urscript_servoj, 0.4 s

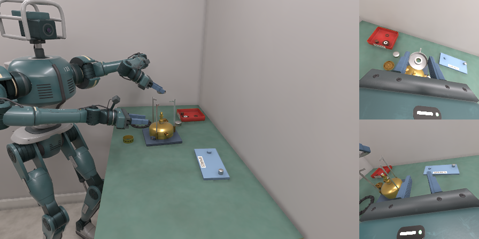R joints 89 25 -103 98 -3 -19 -85, 561 98 203, 58 79 -21, 81 -59 0, 40. L joints 107 57 -97 125 -134 111 103, 480 337 271, 58 62 -53, 73 -69 0, 48. Torso joints 406. Base. Camera 1154 -614 590, -47 80 -38, 86 52 4
servoj([1.5558, 0.4346, -1.7908, 1.7140, -0.0542, -0.3401, -1.4884]) # right
rq_move(163) # right
servoj([1.8636, 0.9978, -1.6842, 2.1876, -2.3398, 1.9375, 1.7940]) # left
rq_move(144) # left
set_torso([0.406])
set_base([0.000, 0.000, 0.0000])

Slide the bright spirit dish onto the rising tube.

servoj([1.5568, 0.4350, -1.7911, 1.7141, -0.0533, -0.3396, -1.4882]) # right
servoj([1.9073, 0.9446, -1.7884, 2.2555, -2.3009, 1.9626, 1.9396]) # left
rq_move(166) # left
